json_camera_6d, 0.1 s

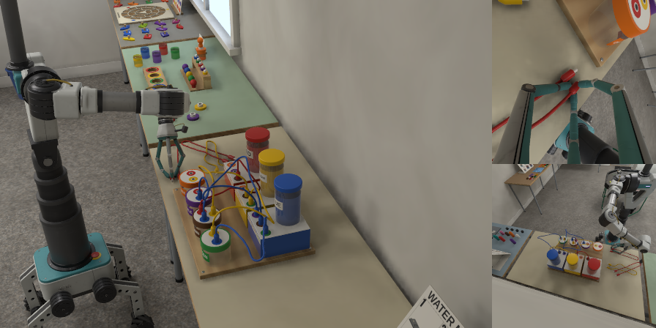R -290 44 2195, 12 99 -6, -80 6 -60, 15, tips 0 -13 198, 15 8 198, -11 6 198. Base. Camera 1224, -3 -84 -54
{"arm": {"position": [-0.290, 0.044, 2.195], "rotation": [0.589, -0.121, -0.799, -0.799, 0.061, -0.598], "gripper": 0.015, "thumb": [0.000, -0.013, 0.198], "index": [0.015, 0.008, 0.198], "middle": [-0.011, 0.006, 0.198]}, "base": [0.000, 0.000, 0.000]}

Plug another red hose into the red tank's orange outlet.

{"arm": {"position": [-0.289, 0.024, 2.182], "rotation": [0.590, -0.120, -0.799, -0.799, 0.061, -0.599], "gripper": 0.000, "thumb": [0.000, 0.001, 0.193], "index": [-0.006, -0.004, 0.189], "middle": [0.009, -0.005, 0.189]}, "base": [0.000, 0.000, 0.000]}
